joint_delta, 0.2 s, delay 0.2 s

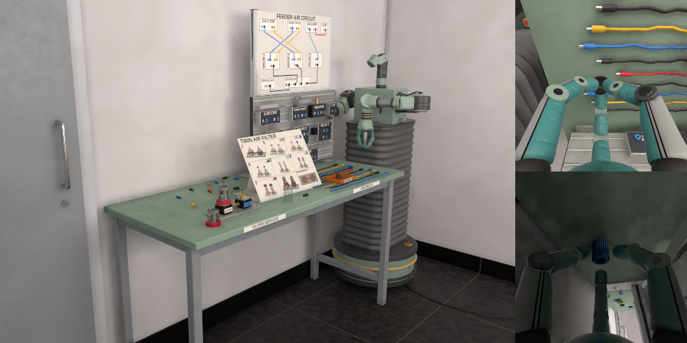R joints 64 5 -8 43 38 -100 -15, 749 -244 36, 38 -3 -93, 63 75 23, 35, tips 0 -26 146, 22 13 146, -22 13 146. L joints 98 37 -94 119 -118 106 78, 424 145 139, 0 0 -100, 86 50 0, 7, tips 0 11 146, 11 -6 146, -10 -6 146. Torso joints 343. Base. Camera 2759 1541 632, -71 -67 -23, -69 73 0

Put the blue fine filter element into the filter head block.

R506501487458489550480501t500500500i500500500m500500500 L500500500500500500500520t501475483i466517471m532517474 B500500500
